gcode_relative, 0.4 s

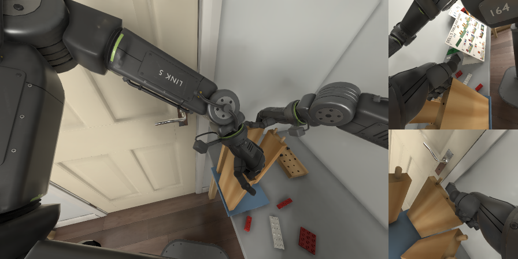R 467 -173 1051, 3 2 -100, 77 64 4, 0, tips 62 72 58, 17 35 53, 6 35 55, -8 32 49, -17 32 46. L 306 -95 1049, 0 -3 -100, 45 89 -3, 0, tips 61 -72 58, 17 -35 53, 4 -34 54, -8 -31 49, -18 -31 46. Base. Camera 126 9 1399, 68 8 -73, 12 -99 0

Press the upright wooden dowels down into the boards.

T1 G91 G1 X0.1 Y-0.4 Z0.2
T1 M100 (middle) -2.6 -2.2 -5.0
T2 G91 G1 X0.0 Y-0.3 Z0.5
T2 M100 (middle) 1.6 2.0 -2.4
